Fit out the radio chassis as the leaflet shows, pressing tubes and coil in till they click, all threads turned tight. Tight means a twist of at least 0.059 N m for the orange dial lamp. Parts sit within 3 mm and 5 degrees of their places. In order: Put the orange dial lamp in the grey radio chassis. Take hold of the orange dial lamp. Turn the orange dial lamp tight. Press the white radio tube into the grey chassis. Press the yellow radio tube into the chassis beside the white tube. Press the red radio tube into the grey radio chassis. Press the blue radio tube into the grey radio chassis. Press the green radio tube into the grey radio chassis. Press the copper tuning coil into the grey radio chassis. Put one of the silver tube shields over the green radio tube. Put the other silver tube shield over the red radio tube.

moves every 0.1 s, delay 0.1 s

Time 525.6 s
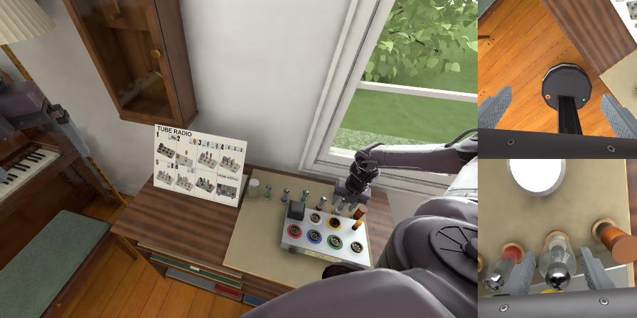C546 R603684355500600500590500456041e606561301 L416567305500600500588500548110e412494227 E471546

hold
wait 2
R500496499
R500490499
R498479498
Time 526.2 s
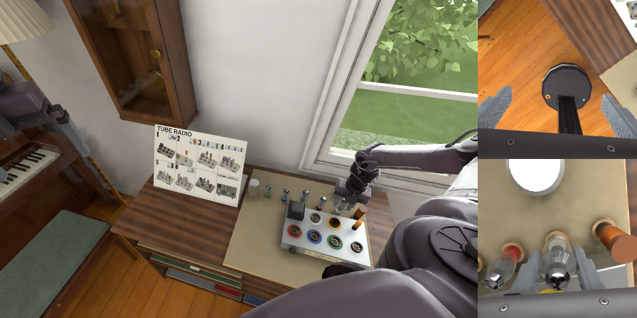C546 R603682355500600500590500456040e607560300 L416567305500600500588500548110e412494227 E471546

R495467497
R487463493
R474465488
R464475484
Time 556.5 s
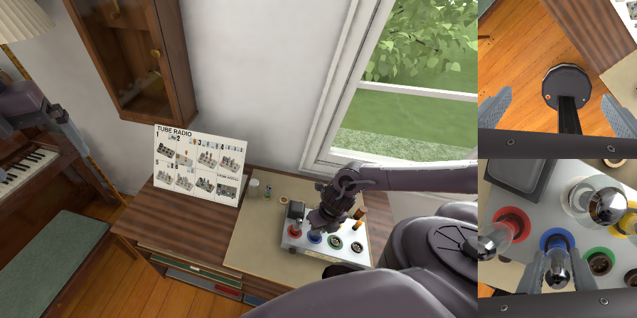C546 R568675324500600500597500524043e613557289 L416567305500600500588500548110e412494226 E471546

hold
hold
R500499501
R500493500
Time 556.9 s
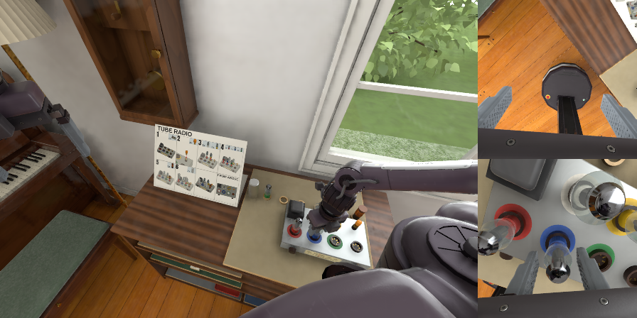C546 R569675325500600500597500524046e614557290 L416567305500600500588500548110e412494228 E471546

R499485499
R498472499
R497464502500499500500
R490470513500498500500
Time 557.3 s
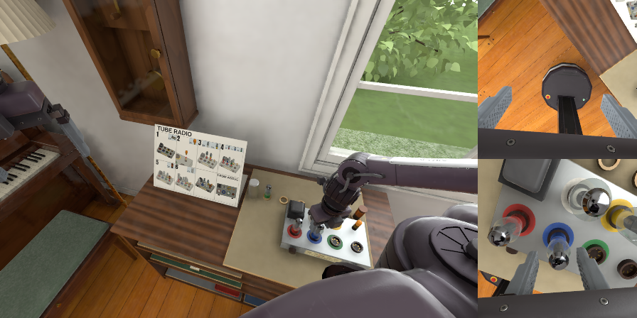C546 R568664325500600500597500524046e616555284 L416567305500600500588500548110e412494227 E471546

R481482525500498500500
R474495535500497500500
R471504539499496500500
R469508539500496499500
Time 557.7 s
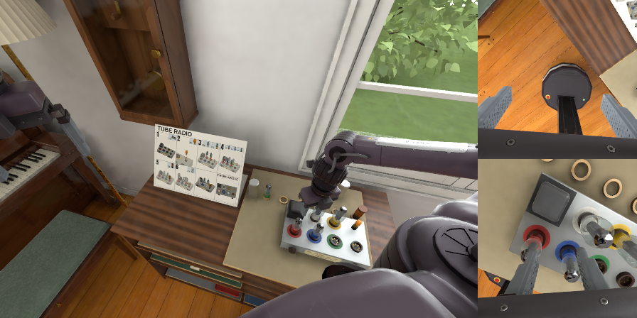C546 R556661342500600499596500530046e609558298 L416567305500600500588500548110e412494227 E471546

R469508539501496500500e467504542
R470507538500496500500
R471505539501496500500
R470508538501496500500
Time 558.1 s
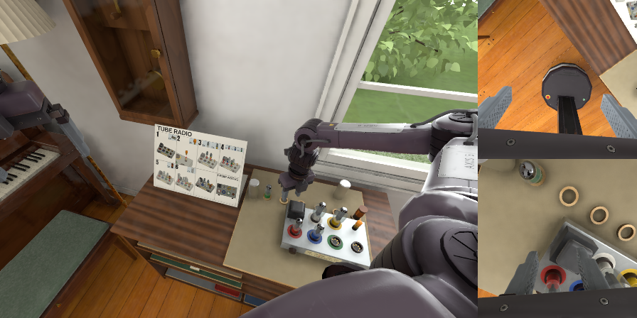C546 R543665359500600500594500535046e594560314 L416567305500600500588500548110e412494227 E471546

R470509538501496500500
R472509535500496500500
R477510530500497500500
R486511518501498500500
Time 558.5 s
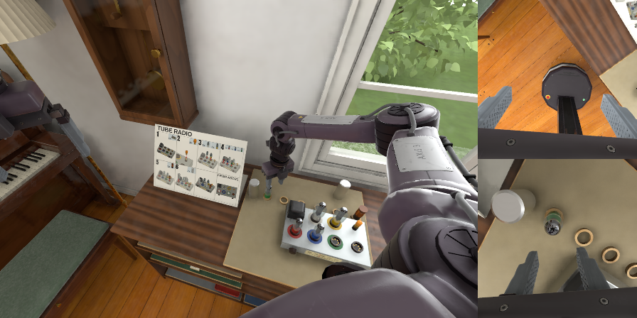C546 R532670374500600499592500540046e576564324 L417567305500600500588500548110e412494226 E471546

R495511506
R499506500
hold
R500499498
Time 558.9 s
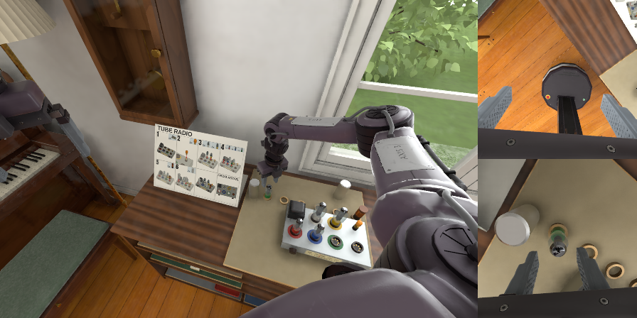C546 R531673375500600500591500541046e572566325 L417567304500600500588500548110e412494227 E471546

hold
R500500498
R500503498e494500502
R501508498
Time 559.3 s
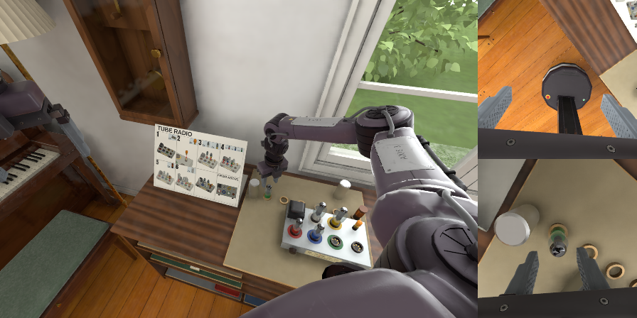C546 R531674375500600500591500541046e572566325 L417567305500600500588500548110e412494227 E471546

R500515498
R501522498
R500524499
R500523499
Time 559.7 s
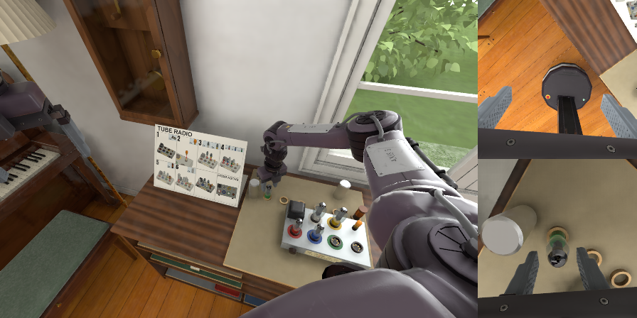C546 R531683375500600500591500541046e568571326 L417567305500600500588500548110e412494227 E471546

R500517498
R500510498
hold
R500500498
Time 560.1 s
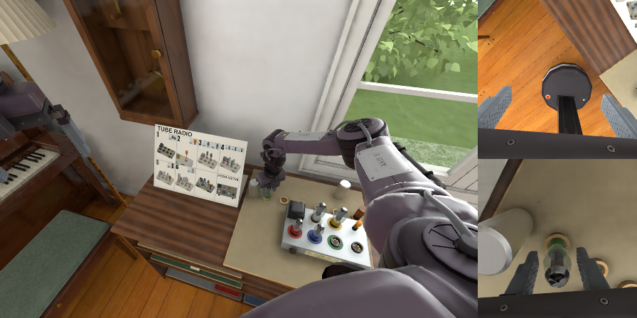C546 R531689375500600500591500541046e566574326 L417567305500600500588500548110e412494227 E471546

hold
hold
R500499498500500500470
hold
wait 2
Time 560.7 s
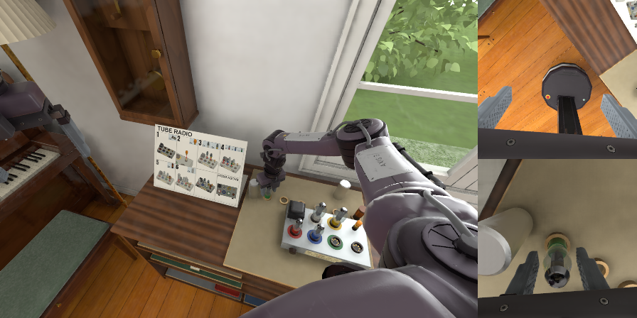C546 R532689375500600500591500541031e566574326 L417567305500600500588500548110e412494227 E471546

hold
hold
R499497499
R499491499
R500483499
